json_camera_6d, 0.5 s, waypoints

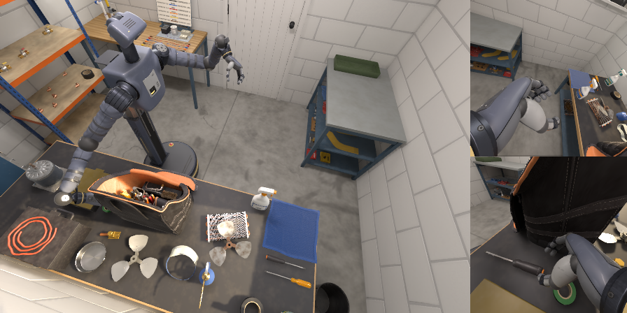R -760 224 1178, 4 3 100, 98 18 -5, 50, tips 15 14 124, 23 79 126, 6 79 126, -10 40 66, -22 39 59. L -7 -447 1137, -16 98 13, -96 -13 -24, 49, tips 15 -15 124, 21 -79 125, 4 -79 126, -12 -80 122, -27 -82 109. Base. Camera 1250, 5 -54 -84
{"right": {"position": [-0.760, 0.224, 1.178], "rotation": [0.182, -0.983, 0.023, 0.982, 0.181, -0.049], "gripper": 0.050, "thumb": [0.015, 0.014, 0.124], "index": [0.023, 0.079, 0.126], "middle": [0.006, 0.079, 0.126], "ring": [-0.010, 0.040, 0.066], "little": [-0.022, 0.039, 0.059]}, "left": {"position": [-0.007, -0.447, 1.137], "rotation": [0.216, 0.161, -0.963, -0.963, -0.127, -0.238], "gripper": 0.049, "thumb": [0.015, -0.015, 0.124], "index": [0.021, -0.079, 0.125], "middle": [0.004, -0.079, 0.126], "ring": [-0.012, -0.080, 0.122], "little": [-0.027, -0.082, 0.109]}, "base": [0.000, 0.000, 0.000]}

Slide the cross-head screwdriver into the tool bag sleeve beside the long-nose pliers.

{"right": {"position": [-0.758, 0.230, 1.198], "rotation": [0.170, -0.985, 0.012, 0.984, 0.169, -0.050], "gripper": 0.050, "thumb": [0.015, 0.014, 0.124], "index": [0.023, 0.079, 0.126], "middle": [0.006, 0.079, 0.126], "ring": [-0.010, 0.040, 0.066], "little": [-0.021, 0.039, 0.059]}, "left": {"position": [-0.008, -0.448, 1.137], "rotation": [0.216, 0.161, -0.963, -0.963, -0.127, -0.237], "gripper": 0.049, "thumb": [0.015, -0.015, 0.124], "index": [0.021, -0.080, 0.125], "middle": [0.004, -0.079, 0.126], "ring": [-0.012, -0.079, 0.122], "little": [-0.027, -0.082, 0.109]}, "base": [0.000, 0.000, 0.000]}
